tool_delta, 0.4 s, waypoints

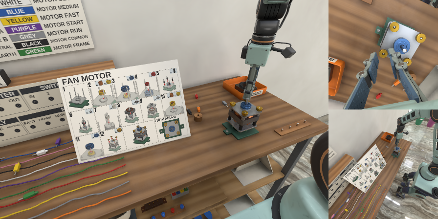R 299 342 556, 0 100 0, -55 0 -84, 26. Base. Camera 489, -3 59 81, 100 6 0

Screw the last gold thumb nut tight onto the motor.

R501500501500500388500
